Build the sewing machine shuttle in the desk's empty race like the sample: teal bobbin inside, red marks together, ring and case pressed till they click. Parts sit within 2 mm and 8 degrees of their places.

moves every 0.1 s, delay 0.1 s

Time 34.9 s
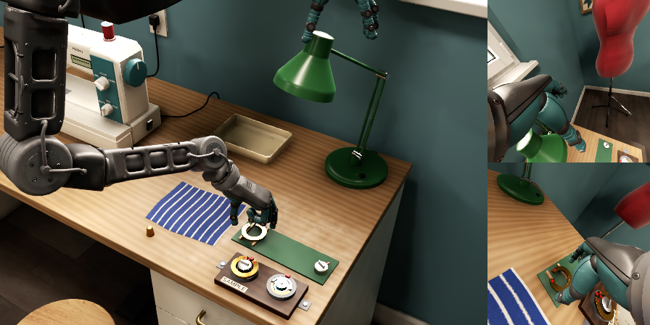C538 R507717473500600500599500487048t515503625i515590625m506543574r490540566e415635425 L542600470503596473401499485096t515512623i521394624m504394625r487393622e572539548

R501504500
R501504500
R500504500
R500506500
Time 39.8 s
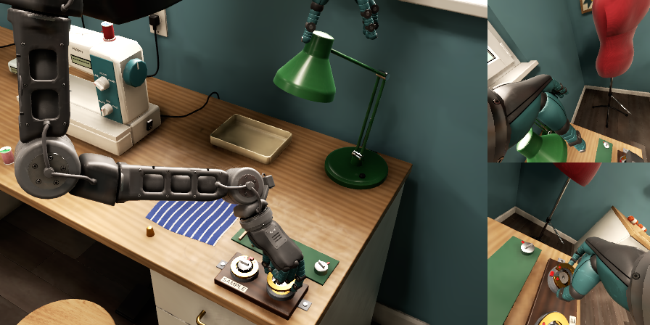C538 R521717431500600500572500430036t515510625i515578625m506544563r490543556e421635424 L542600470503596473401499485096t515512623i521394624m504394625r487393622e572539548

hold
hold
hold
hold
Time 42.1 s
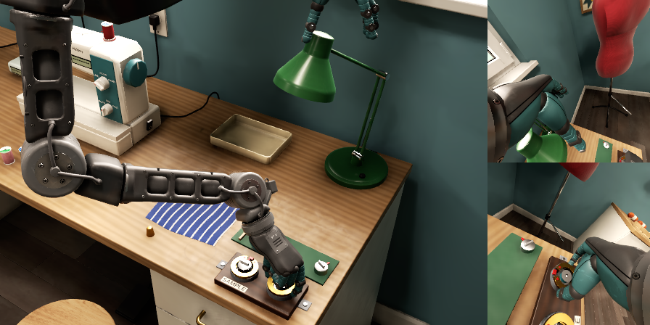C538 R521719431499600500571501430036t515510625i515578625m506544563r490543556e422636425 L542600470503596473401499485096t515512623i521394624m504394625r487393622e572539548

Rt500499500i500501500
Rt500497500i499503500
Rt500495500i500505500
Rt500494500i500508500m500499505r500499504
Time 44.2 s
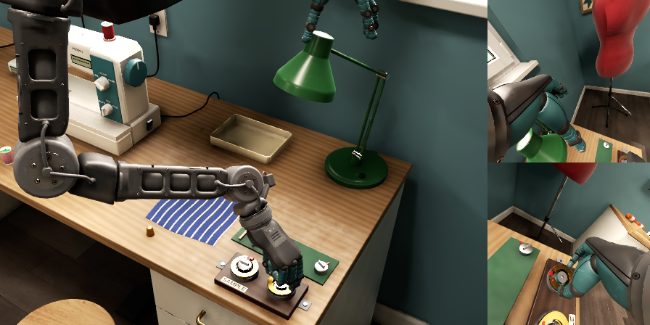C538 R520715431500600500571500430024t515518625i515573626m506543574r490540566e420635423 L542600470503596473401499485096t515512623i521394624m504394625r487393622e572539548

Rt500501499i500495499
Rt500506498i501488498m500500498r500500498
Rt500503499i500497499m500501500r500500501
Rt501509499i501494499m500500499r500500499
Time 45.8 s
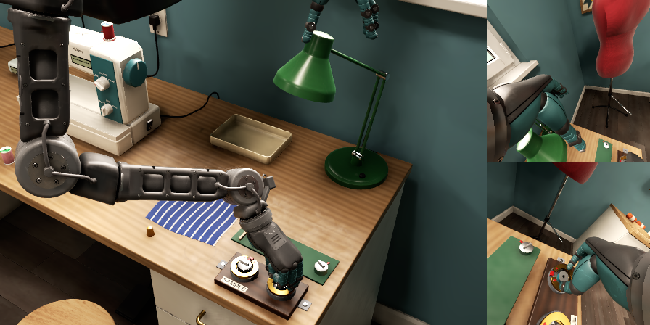C538 R521717431500600500571500429017t515524625i515569625m506543574r490540566e420635424 L542600470503596473401499485096t515512623i521394624m504394625r487393622e572539548

R495512501
R494513501
Ri500502501
R494513501t501501500
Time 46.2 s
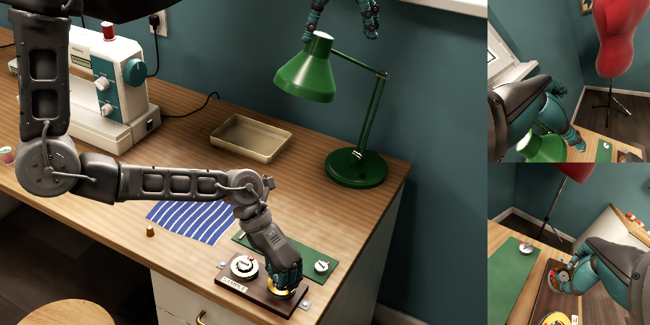C538 R521717431501600501570500429017t514524624i515569625m506543574r490540566e420635424 L542600470503596473401499485096t515512623i521394624m504394625r487393622e572539548

hold
Ri500502501
hold
R495510501
R497506501t502502500i500503501
R498503501
R499500500
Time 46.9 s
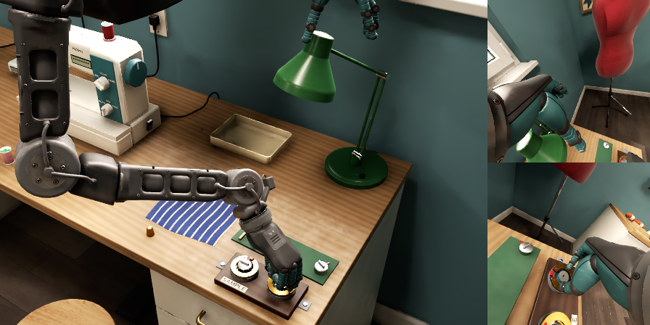C538 R520717431501600500570500429016t515525624i515569626m506543574r490540566e420636424 L542600470503596473401499485096t515512623i521394624m504394625r487393622e572539548

R500498500e502498496
R501494500t499499500i499502500
R505486502500501500500i500500499
R511480507500504500500i500498499
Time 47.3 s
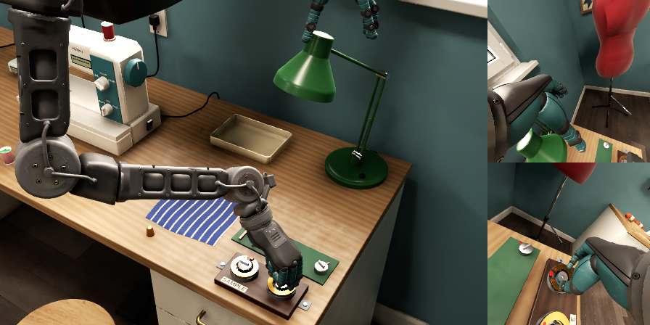C538 R521714431500600500570500429017t516525624i515571626m506543574r490540566e420635423 L542600470503596473401499485096t515512623i521394624m504394625r487393622e572539548

R521482515500506500500
R531489522500508500500
R535497526500509500500
R535502525500509500500
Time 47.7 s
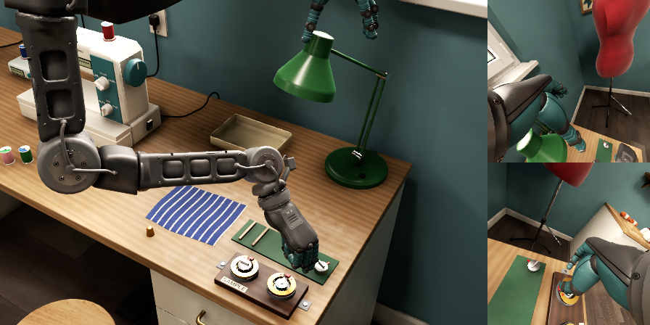C538 R533709439500600500562500421017t515524624i515570625m506543574r490540566e431638432 L542600470503596473401499485096t515512623i521394624m504394625r487393622e572539548

R530510521500508500500
R523514516500508500500e533499522
R513513509500506500500e522498513
R505508503500504500500
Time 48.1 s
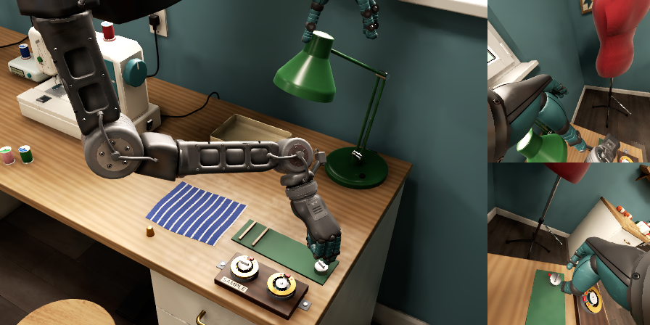C538 R543713447500600500553500415017t515524624i515570625m506543574r490540566e445638442 L542600470503596473401499485096t515512623i521394624m504394625r487393622e572539548

R500504500
hold
hold
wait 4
R500504500
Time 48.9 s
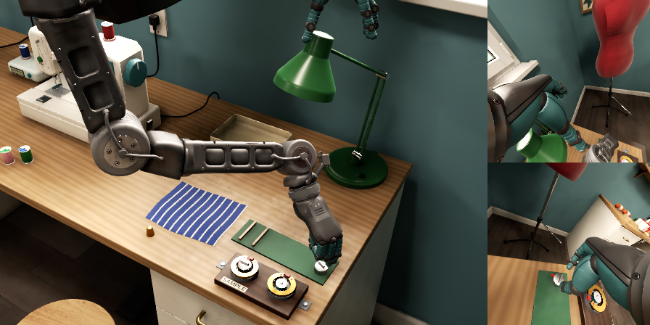C538 R543714447500600500551500414017t515524624i515570625m506543574r490540566e446638442 L542600470503596473401499485096t515512623i521394624m504394625r487393622e572539548

R501509500
R501513500
R501514500
R500511500
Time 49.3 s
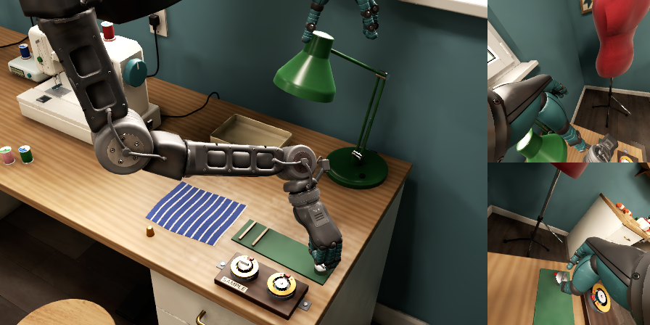C538 R543719446500600500551501414017t515524624i515570625m506543574r490540566e447638444 L542600470503596473401499485096t515512623i521394624m504394625r487393622e572539548

R500505500499499499500
R500502500
R500501500500500500500
hold
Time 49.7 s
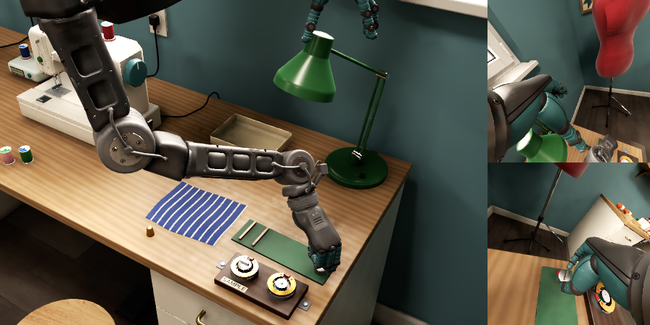C538 R543721447500600500552500415017t515524624i515570625m506543574r490540566e448638444 L542600470503596473401499485096t515512623i521394624m504394625r487393622e572539548

hold
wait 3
Rt500504500i500495500
R500499499
Rt500504500
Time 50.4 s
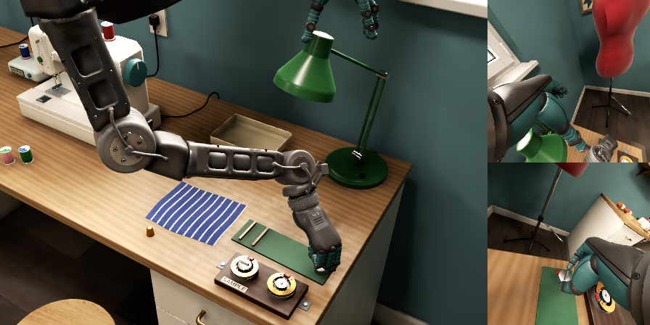C538 R543721446500600500552500415013t515527624i515566625m506543574r490540566e448638444 L542600470503596473401499485096t515512623i521394624m504394625r487393622e572539548

Rt500504500i500495500
Rt500504500i500495500
Ri500495500
Rt499500500i500499500
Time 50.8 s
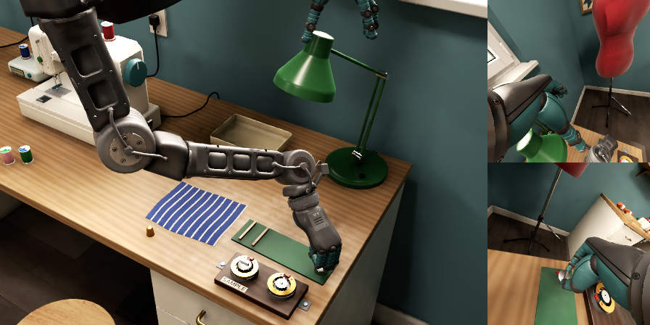C538 R543720446500600500552500415008t515530624i515562626m506543574r490540566e448638444 L542600470503596473401499485096t515512623i521394624m504394625r487393622e572539548

Rt500505498i501494498m500500499r500500499
Rt501510497i502490496m500500497r500500497
Rt501513496i502488496
Rm500500497r500500497
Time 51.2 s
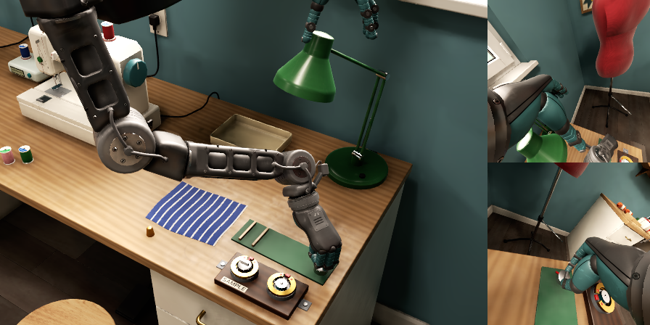C538 R543720446500600500552500415007t515530624i516561625m507543572r490540564e448638444 L542600470503596473401499485096t515512623i521394624m504394625r487393622e572539548

Rm500500497r500500497
R500499500m500500497
R500497500t502512497m500500497r500500497
R498490499500498500500
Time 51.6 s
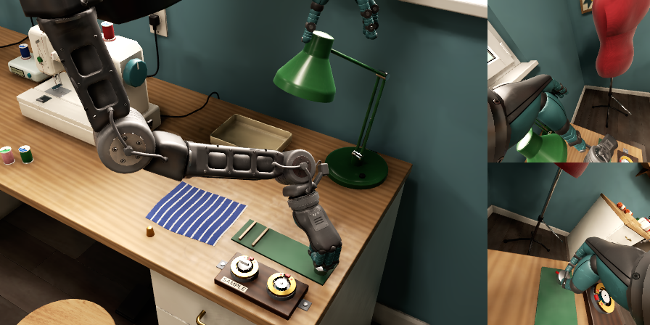C538 R543720446500600500552500415006t515531624i516561625m507544568r490540561e448638444 L542600470503596473401499485096t515512623i521394624m504394625r487393622e572539548

R494480497499495499500m500500497r500501497
R485475492498491498500
R475476485497486497500e460499467
R467482480496484496500t501511497i502488496m500500497r500501498e454495460
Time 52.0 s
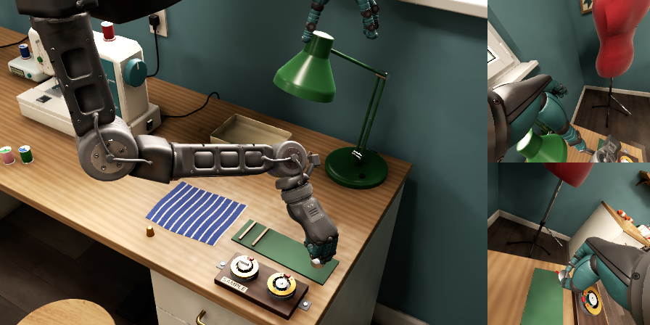C538 R537711443503600498562496422006t516531624i516561625m507544566r490541558e436639435 L542600470503596473401499485096t515512623i521394624m504394625r487393622e572539548

R463488478496483496500e452489459
R464496480496483497500e456486463
R468502481496483497500m500501499r500501499e463483467
R477506486497485497500
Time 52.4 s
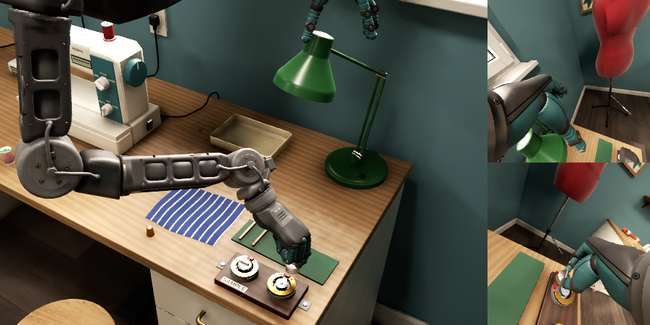C538 R523708434510599493579488440006t516531624i516561625m507544563r490542556e418633420 L542600470503596473401499485096t515512623i521394624m504394625r487393622e572539548

R488507493499490497500
R497505498500495498500
hold
hold
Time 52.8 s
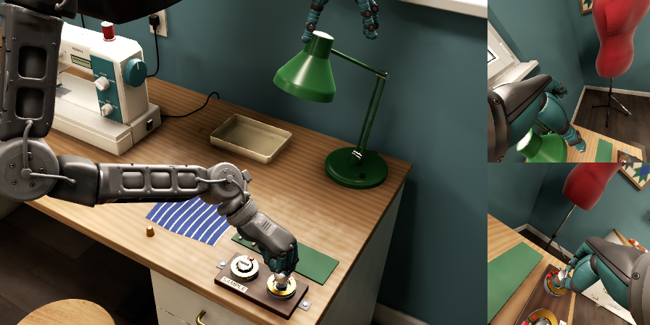C538 R520710432513599493584485449007t516531624i516561625m507545563r490543556e414631416 L542600470503596473401499485096t515512623i521394624m504394625r487393622e572539548

hold
R500500500
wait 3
R500501500499500500500
R499504500499501500500
R499506500499502499500
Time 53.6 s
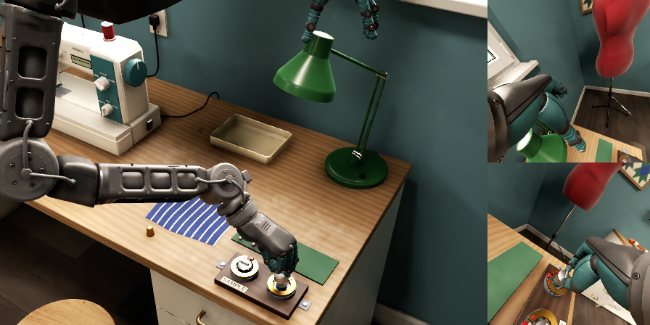C538 R520710432513599492584484448007t516531624i516561625m507545563r490543556e414631417 L542600470503596473401499485096t515512623i521394624m504394625r487393622e572539548

R500506500499502499500
R500505500
R500504500
R500503499
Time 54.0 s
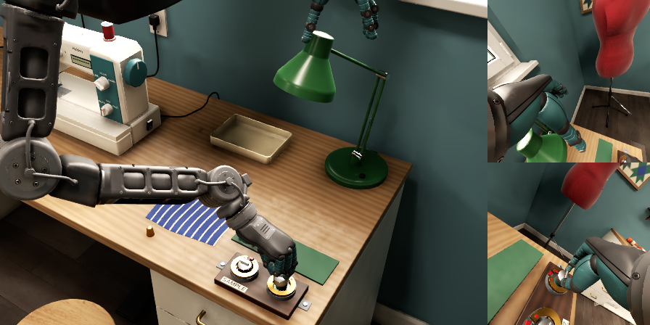C538 R519713432514599491583483447007t516531624i516561625m507545563r490543556e414632418 L542600470503596473401499485096t515512623i521394624m504394625r487393622e572539548

R501502499
R501502499
hold
R501502499500500501500
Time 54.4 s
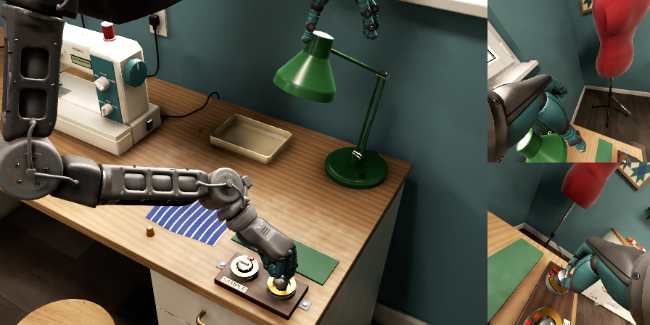C538 R520714432514599491583483447007t516531624i516561625m507545563r490543556e414632419 L542600470503596473401499485096t515512623i521394624m504394625r487393622e572539548

R502502499502500503500
R503502498504500507500
R503503498505500508500
R503503498505500507500t502512497
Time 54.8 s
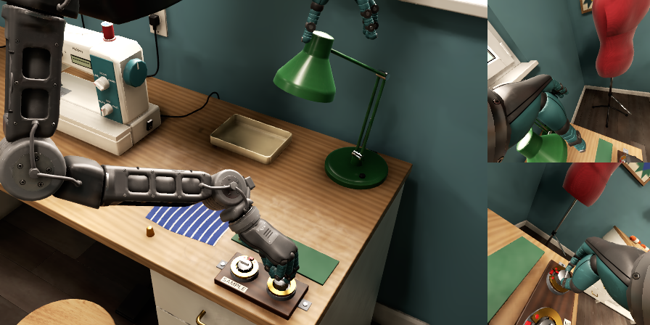C538 R520715431507600494584491446007t516531624i516561625m507545563r490543556e418632417 L542600470503596473401499485096t515512623i521394624m504394625r487393622e572539548

R501503500504500505500
hold
hold
hold
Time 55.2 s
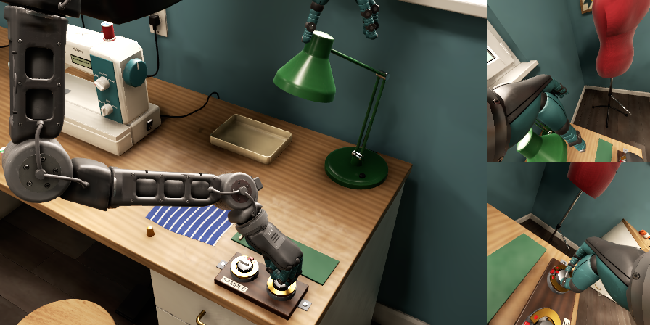C538 R520716431502600499584498446007t516531624i516561625m507545563r490543556e419632417 L542600470503596473401499485096t515512623i521394624m504394625r487393622e572539548

hold
R499503500
R498504500
R498506500
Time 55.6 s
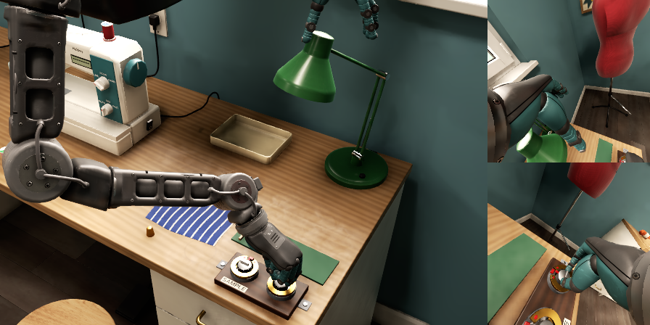C538 R520716431502600499584498446007t516531624i516561625m507545563r490543556e419632417 L542600470503596473401499485096t515512623i521394624m504394625r487393622e572539548

R497507501
R496509501
R495511501
R494512501t500511497
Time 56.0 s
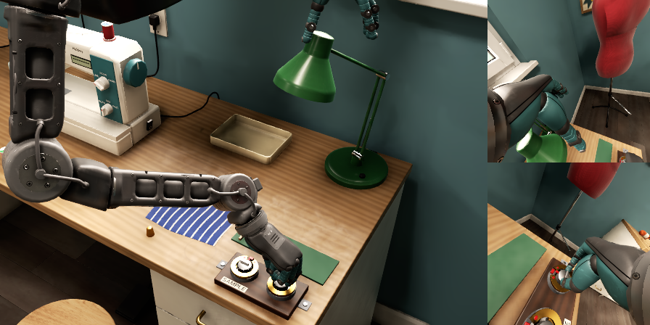C538 R521716431503600499584497446007t516531624i516561625m507545563r490543556e419632417 L542600470503596473401499485096t515512623i521394624m504394625r487393622e572539548

R493514502
hold
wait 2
R495509501
R496505501
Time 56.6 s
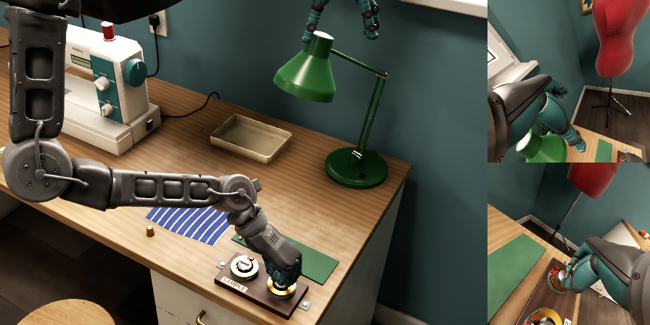C538 R521716431503600499584497446007t516531624i516561625m507545563r490543556e419632417 L542600470503596473401499485096t515512623i521394624m504394625r487393622e572539548

R498502501
R500499500e503498497
R500498500e503498496
R500497500
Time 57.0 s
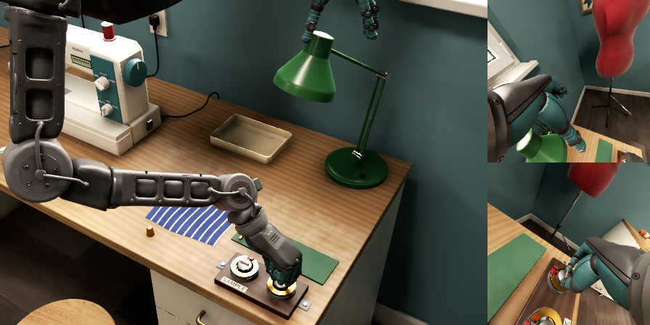C538 R520716431502600499584498446007t515531624i516561625m507545563r490543556e419632416 L542600470503596473401499485096t515512623i521394624m504394625r487393622e572539548

hold
hold
hold
R500500500501501500500
R500501500501501499500
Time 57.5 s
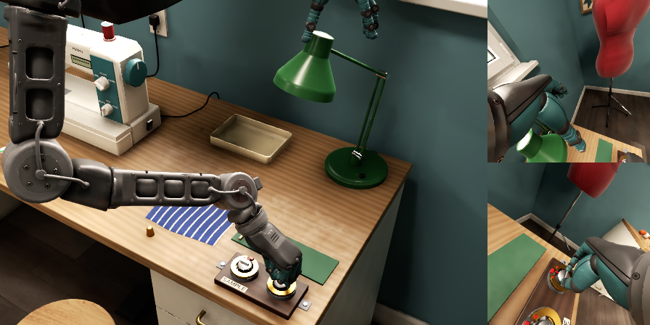C538 R520716431502600499584498446007t515531624i516561625m507545563r490543556e419632416 L542600470503596473401499485096t515512623i521394624m504394625r487393622e572539548

hold
hold
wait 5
R500500500501501499500
hold
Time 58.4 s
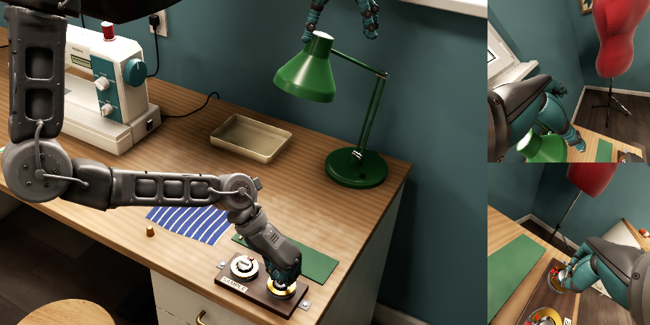C538 R520716431503600500584498445007t515531624i516561625m507545563r490543556e419632416 L542600470503596473401499485096t515512623i521394624m504394625r487393622e572539548

hold
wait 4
Rt502511497
hold
hold
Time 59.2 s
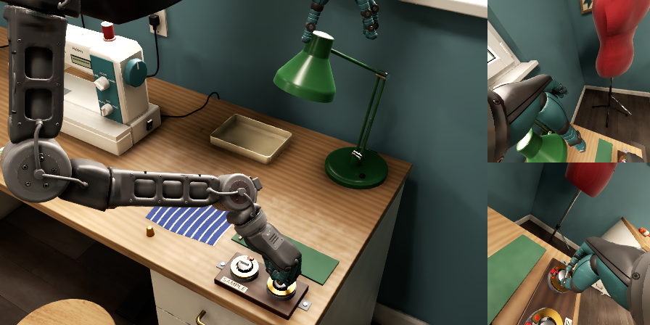C538 R520716431503600500583497444007t515531624i516561625m507545563r490543556e419632416 L542600470503596473401499485096t515512623i521394624m504394625r487393622e572539548

Rt501506498i501494498
Rt499500500i500500501
Rt500498500i500502500
Rt500496500i500504500
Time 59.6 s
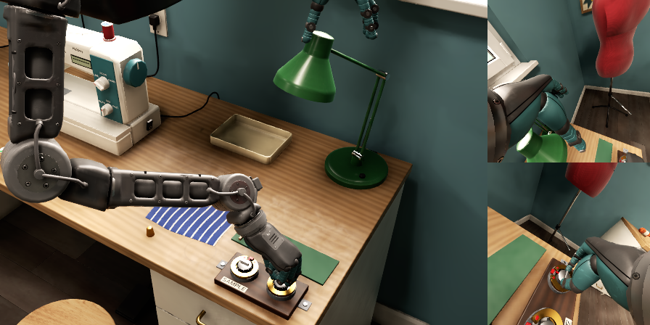C538 R520716431503600500583497444009t515530624i516563626m507545563r490543556e419632416 L542600470503596473401499485096t515512623i521394624m504394625r487393622e572539548

Rt500490500i500511499m500500502r500499503
Rt500489500i500512500m500499506r500499505
Rt500492500i499509500m500500507r500499505
Rm500500506r500499506
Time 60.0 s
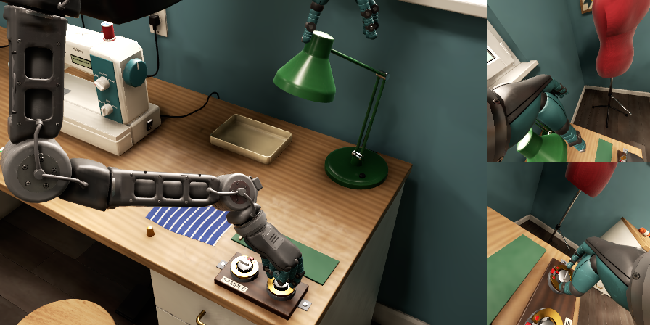C538 R520716431503600500583497444024t515519624i516574625m507544568r490542560e419632416 L542600470503596473401499485096t515512623i521394624m504394625r487393622e572539548

Rm499500506r500499505
Rr500499505
R500499500
R500498500
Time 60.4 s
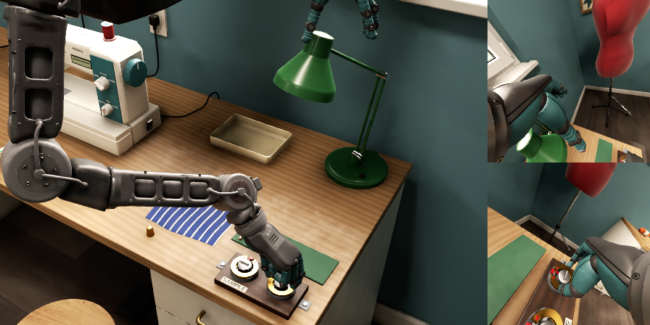C538 R520716431503600500583497444026t515518624i515575625m506544573r490540566e419632416 L542600470503596473401499485096t515512623i521394624m504394625r487393622e572539548

R500493500m500500501
R499485500
R496479501500500498500
R491475502499500495500
